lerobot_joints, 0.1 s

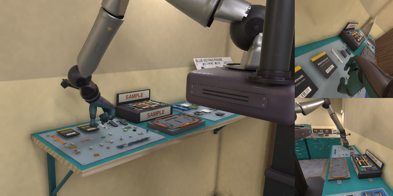R joints -32 67 -7 80 140 -50 -46, 562 134 30, 0 0 -100, 26 -96 0, 13, tips 18 27 107, 18 66 108, 6 44 75, -10 40 66, -22 39 60. Torso joints 822. Base. Camera -255 677 355, 70 -68 -21, -69 -72 3
{"j1.pos": -32.2, "j2.pos": 67.1, "j3.pos": -6.9, "j4.pos": 79.8, "j5.pos": 140.4, "j6.pos": -50.4, "j7.pos": -45.9, "grip.pos": 13, "thumb_x.pos": 17.6, "thumb_y.pos": 27.2, "thumb_z.pos": 106.6, "index_x.pos": 17.7, "index_y.pos": 66.0, "index_z.pos": 108.1, "middle_x.pos": 6.2, "middle_y.pos": 43.7, "middle_z.pos": 74.5, "ring_x.pos": -9.8, "ring_y.pos": 40.0, "ring_z.pos": 66.5, "little_x.pos": -21.6, "little_y.pos": 38.8, "little_z.pos": 59.8, "t1.pos": 822.1, "forward.pos": 0.0, "left.pos": 0.0, "turn_left.pos": 0.0}

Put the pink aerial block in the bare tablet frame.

{"j1.pos": -36.0, "j2.pos": 64.7, "j3.pos": -9.1, "j4.pos": 87.6, "j5.pos": 129.0, "j6.pos": -38.2, "j7.pos": -48.2, "grip.pos": 11, "thumb_x.pos": 17.0, "thumb_y.pos": 26.3, "thumb_z.pos": 106.6, "index_x.pos": 17.4, "index_y.pos": 62.6, "index_z.pos": 108.1, "middle_x.pos": 6.0, "middle_y.pos": 43.8, "middle_z.pos": 74.7, "ring_x.pos": -9.9, "ring_y.pos": 40.0, "ring_z.pos": 65.9, "little_x.pos": -21.0, "little_y.pos": 38.9, "little_z.pos": 59.7, "t1.pos": 822.1, "forward.pos": -0.1, "left.pos": 0.1, "turn_left.pos": 0.0}
